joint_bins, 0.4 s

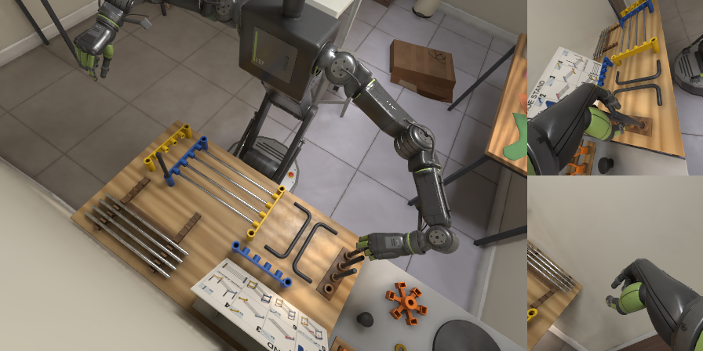R joints 42 80 -19 119 66 -59 26, 498 -359 404, 42 0 -91, 89 18 42, 7, tips 15 31 125, 16 63 125, 6 43 74, -10 40 66, -22 39 59. L joints 42 77 -37 50 117 -89 -93, 387 596 188, 0 0 -100, -50 87 0, 28, tips 15 -26 124, 23 -68 126, 7 -68 125, -10 -40 66, -21 -39 60. Torso joints 453. Base. Camera 793 339 1037, -43 -17 -89, -55 83 11

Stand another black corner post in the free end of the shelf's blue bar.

128 128 128 128 128 128 128 18 128 128 128 128 128 128 128 128 128 128 128 128 128 128 128 127 128 128 129 129 129 128 41 128 124 128 128 133 128 128 136 128 128 128 128 128 128 128 128 128 128 128
